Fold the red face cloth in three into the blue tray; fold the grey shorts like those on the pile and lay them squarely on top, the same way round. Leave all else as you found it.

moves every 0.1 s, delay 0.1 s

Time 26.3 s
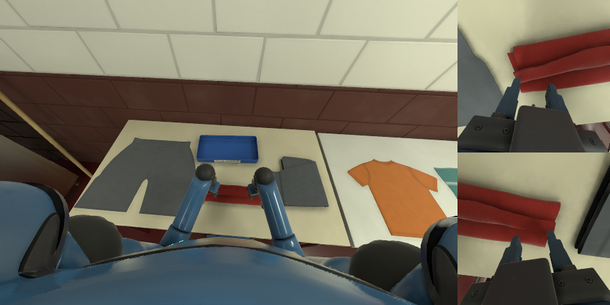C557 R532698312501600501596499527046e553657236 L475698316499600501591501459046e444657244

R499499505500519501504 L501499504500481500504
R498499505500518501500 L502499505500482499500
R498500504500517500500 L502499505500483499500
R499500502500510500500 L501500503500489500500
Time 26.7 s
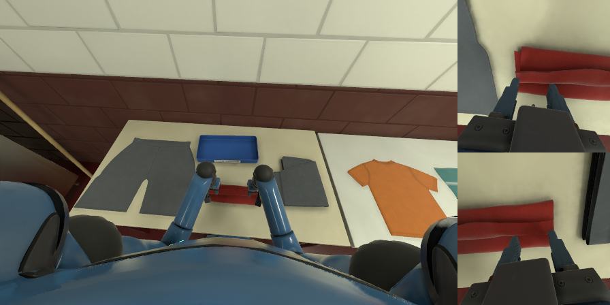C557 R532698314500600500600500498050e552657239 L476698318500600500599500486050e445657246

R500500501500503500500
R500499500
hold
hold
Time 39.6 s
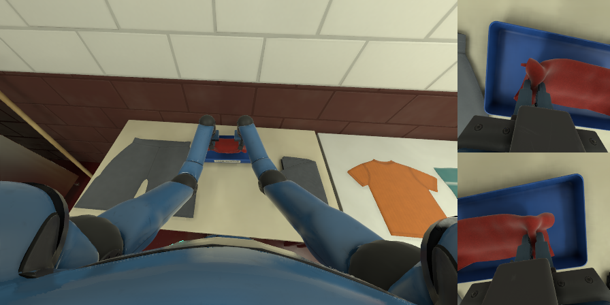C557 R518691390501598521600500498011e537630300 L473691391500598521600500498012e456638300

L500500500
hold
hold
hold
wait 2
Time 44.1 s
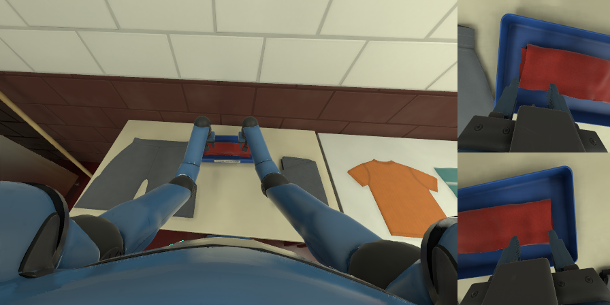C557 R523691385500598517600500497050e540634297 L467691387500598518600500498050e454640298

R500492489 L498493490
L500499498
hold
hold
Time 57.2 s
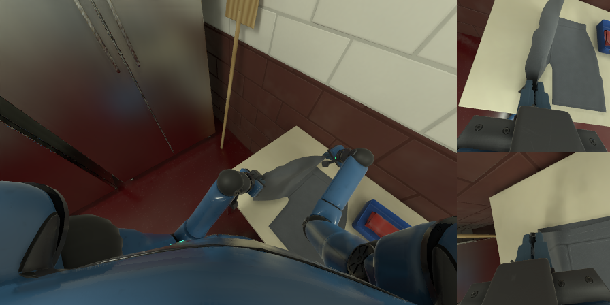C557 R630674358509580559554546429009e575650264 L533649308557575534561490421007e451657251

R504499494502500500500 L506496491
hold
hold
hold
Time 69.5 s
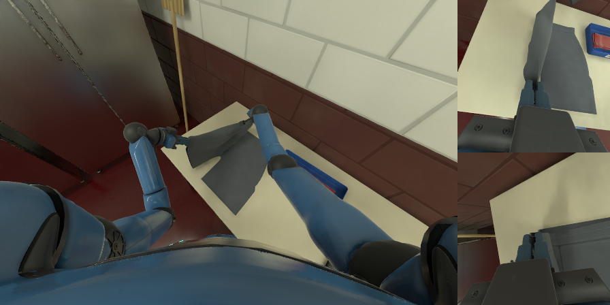C557 R536674425501579561560548437009e544621310 L449647360553573543569493428007e437652273

R507502491 L516502482502500502500
R508502491500499501500 L516504481501500502500
R510504491 L518506480501501503500
R510504491 L518509479500501504500
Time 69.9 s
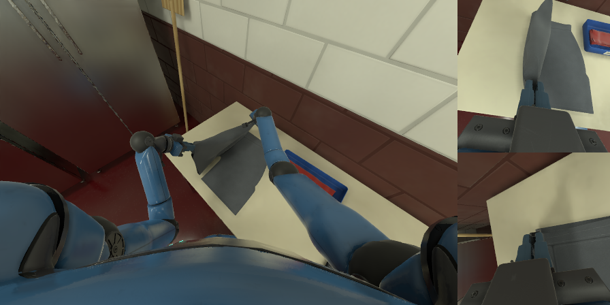C557 R540675421499579561560549437009e548627305 L458649351550574545569497428007e442655262

R510505490499500500500 L518511479500500504500
R510506489 L518512480500500504500
R509506490 L518514479500500505500
R510507490500499501500 L518517479499500506500
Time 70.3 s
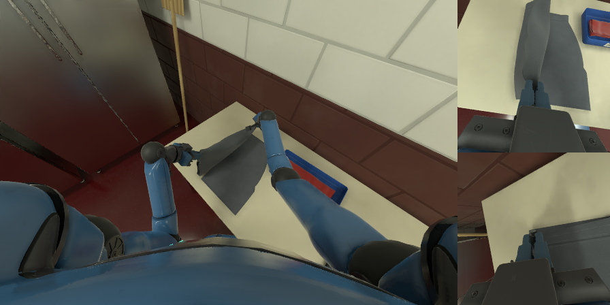C557 R544677416499580560560548437009e549631301 L466654342545577545569502428007e445657250

R510507490 L519519479499500507500
R510508489 L520521479498500507500
R510509489499500500500 L519522479497500508500
R510510490 L518523480497500508500
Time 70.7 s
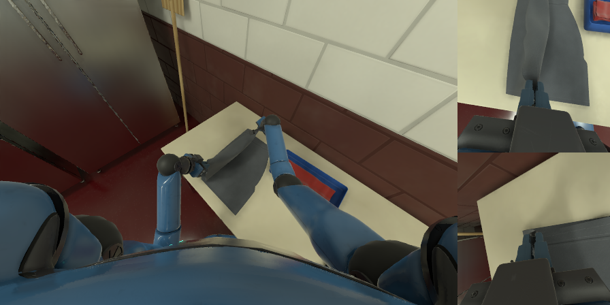C557 R548680413498580560561549437009e551635297 L473661334537582544569507428007e445657241

R509510491 L518523480497499508500
R509511490499500500500 L519524479496499508500
R509511490 L519524479496499509500
R509511491499499500500 L518524480495499509500
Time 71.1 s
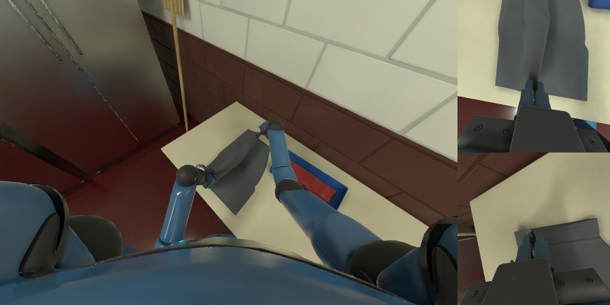C557 R553686408498581559561548436009e554638293 L482673324524589539569513428006e440656234

R509511492499499500500 L518524481495499509500
R508512493499500500500 L517524482495498509500
R507513493499500500500 L516524482495498509500
R506512493 L516523483495499509500
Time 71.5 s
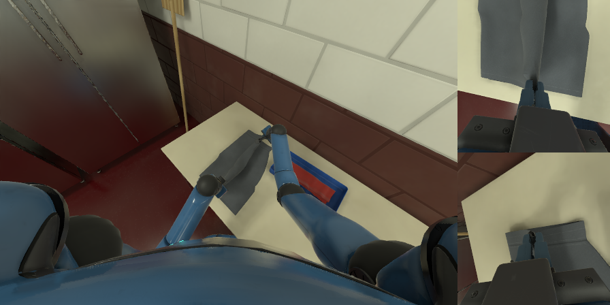C557 R556691404497582557561547436009e555640290 L490684316510594533568518429006e438656237

R506511493 L515522484496499509500
R506511494500500501500 L514522484496498509500
R505511495499499501500 L513520486496498508500
R504511496 L511518487496498507500
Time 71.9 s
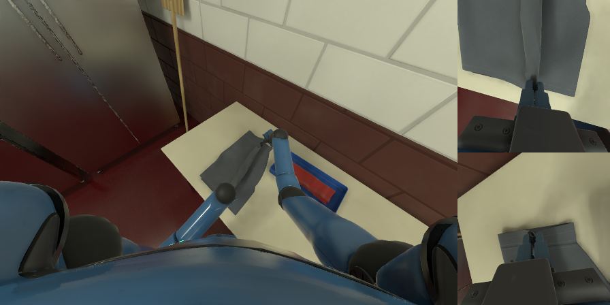C557 R559696401496582557561547436009e556641288 L497694309496596528567523430006e441657242

R503509497 L510515489496498506500
R503508496 L508513491496499505500
R503507497500500501500 L508512492497499504500
R502506498 L506511493497499504500
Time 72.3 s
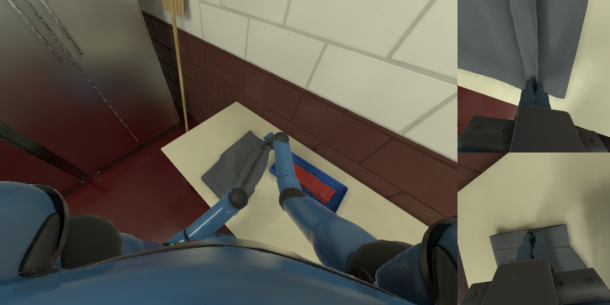C557 R560700400496582556561547436009e557642288 L500700305488597523567525430006e444657245

R501505499 L505509494497499503500
R501505499499499500500 L504507495498499502500
hold
R500500500500500500500 L501500499499500500500
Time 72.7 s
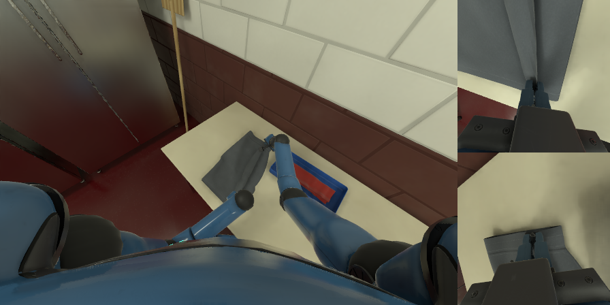C557 R561703399494583556561547436009e557642288 L503705303482596519567526430006e447657247

hold
hold
hold
R500499500497500498511 L499500500500500500514
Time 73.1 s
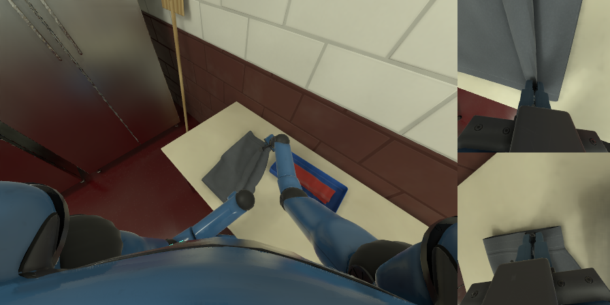C557 R561703399494583556561547436009e557642288 L503705302482597519567526430006e447657247

R500499500494500495535 L499500500500500500538
R500499500491500491500 L500501499498500498500
R499500500489500489500 L500501499496500496500
R500500500489500489500 L500501500495500496500
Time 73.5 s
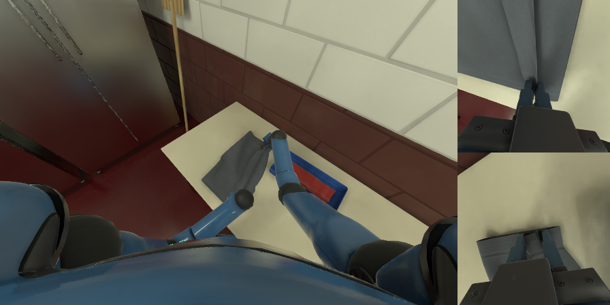C557 R561703399504589545566531431044e555637294 L503705302485598516568522430023e447657247

R501501498489500489500 L501501500495500495500
R503501497489500490500 L503502497495500495500
R504501495490500491500 L505503494495500495500
R506501493491501492500 L507503492495500496500
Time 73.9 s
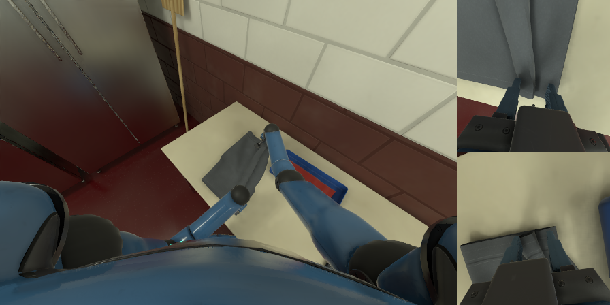C557 R562703399517593532569512429044e553631301 L504706301491599509569513428044e446657247

R508501491493500493500 L508502491495500496500
R509500490496500496500 L509501490495500495500
R510500489 L510500490495500495500
R510498489 L510499489
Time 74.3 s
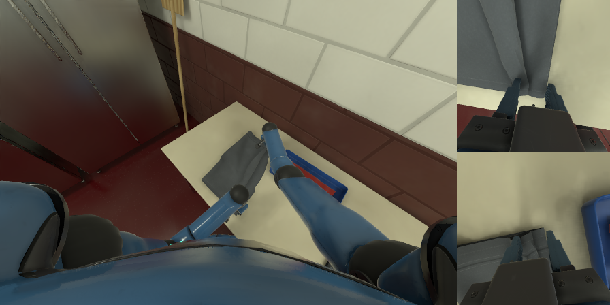C557 R565704395525594524569500428044e552628304 L507707297498600502569502428044e446657247

R509495490 L510497489
R507489493 L508491492
R503483496500499500506 L505484496500501500506
R499481496498495499500 L502481502500505500500
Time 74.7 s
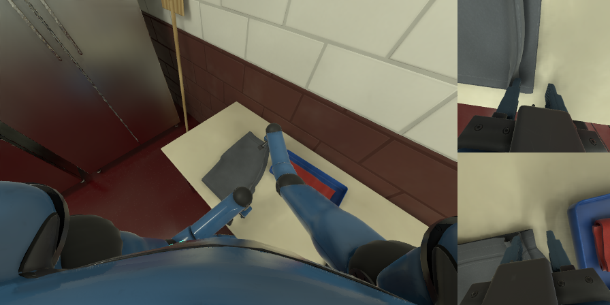C557 R569700391524594524569500428044e553634298 L511704294500600500569501428044e447657247

R496482494497490497500 L499482507499510500500
R493484492496487497500 L498485512499513500500
R493489490495487498500 L497488515500515500500
R493493489495486498500 L496492520500516500500
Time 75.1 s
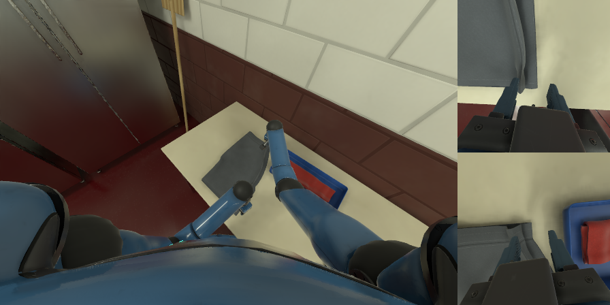C557 R567693388524594523580495440050e553637295 L511697297500600500557500418050e450657249

R492497487495485498500 L494496524500516500500
R491499484494484499500 L492498530500517500500
R491499484494485499500 L491498533501517500500
R494500489496491499500 L493498522501511500500
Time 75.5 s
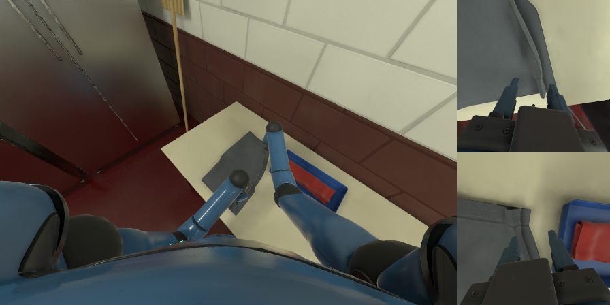C557 R563691381520596520592488463050e552641290 L507695311500600500531500405050e454656255

hold
L500500500
hold
hold
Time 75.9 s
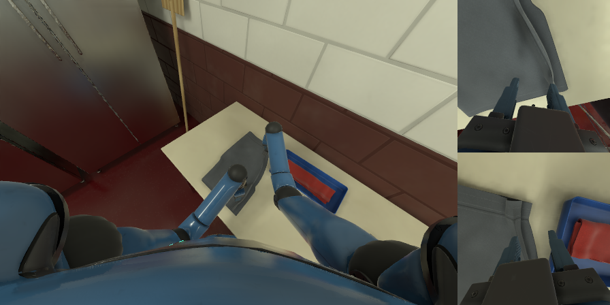C557 R562692380520596519593487465050e552641289 L507695313500600500528500404050e454656256

hold
R496500496499497501500 L499500507500503500500
R492501491498493501500 L497500514500507500500
R490502488498490500500 L496500518500509500500
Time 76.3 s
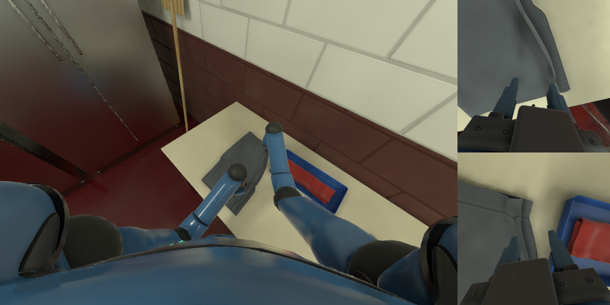C557 R560692378519596519595488470050e551642287 L506695316500600500523500403050e455656257

R489502486497489501500 L495501520500510500500
R488502484497489501500 L495501523500511500500
R487502484497488501500 L495501525500513500500
R485503482496486501500 L495501528501514500500
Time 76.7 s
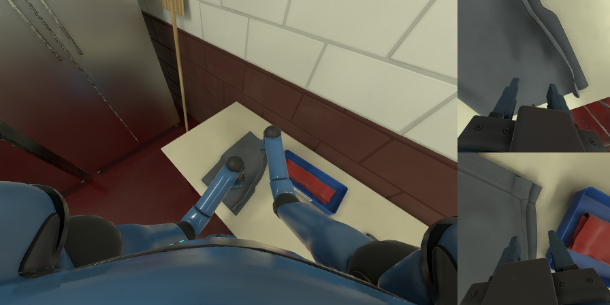C557 R555693372514597518598488488050e551645282 L504696326500600499506499400050e458654263

R484503481496485501500 L494501529501514500500
R484503479496484501500 L493501531500515500500
R484502478495484501500 L493501532500516500500
R483502478495484501500 L493501532501516500500
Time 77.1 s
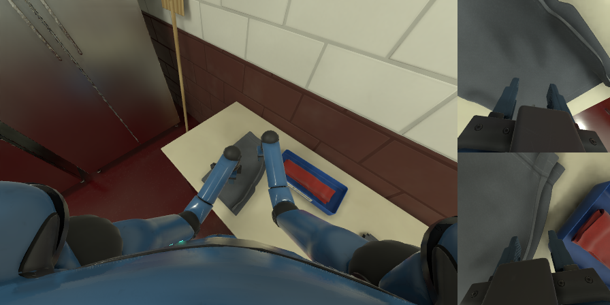C557 R549694364510598515599489509050e550648277 L502696338500600499485499401050e460653270

R482503478496484501500 L493501532501516500500
R483503478496484501500 L493501533500516500500
R484503479495484501500 L493500532500516500500
R484503479495484501500 L494500531501516500500
